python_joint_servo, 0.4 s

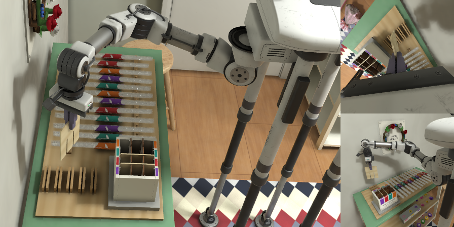R joints 17 104 -83 80 -78 99 1, 768 240 281, 3 0 -100, 90 -44 3, 2. Torso joints 642. Base. Camera 688 1304 1366, -13 -71 -69, -99 6 13
arm.servo_j([0.291, 1.823, -1.444, 1.396, -1.367, 1.729, 0.021])
arm.gripper.move(0.002)
torso.move(0.642)
base.move(0.000, 0.000, 0.000)

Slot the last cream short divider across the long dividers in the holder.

arm.servo_j([0.403, 1.850, -1.417, 1.643, -1.295, 1.697, 0.500])
arm.gripper.move(0.000)
